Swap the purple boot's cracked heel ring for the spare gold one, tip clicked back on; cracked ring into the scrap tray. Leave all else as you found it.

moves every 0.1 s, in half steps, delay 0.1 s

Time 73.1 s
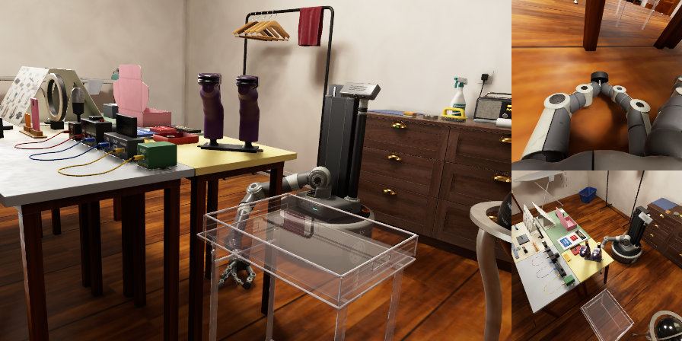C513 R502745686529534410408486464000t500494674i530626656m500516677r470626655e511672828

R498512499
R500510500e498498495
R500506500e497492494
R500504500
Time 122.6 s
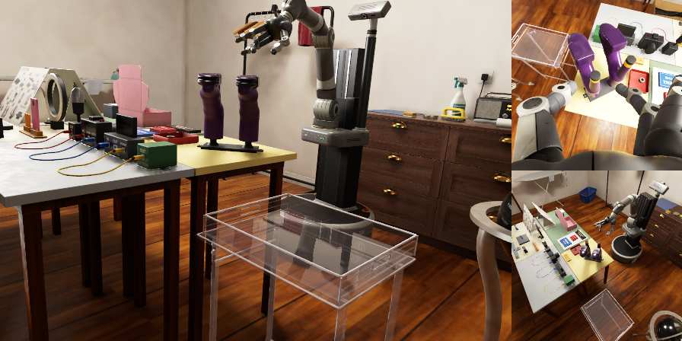C513 R507475658457568441417497556069t500452676i530625657m500545678r470623659e584448783

done
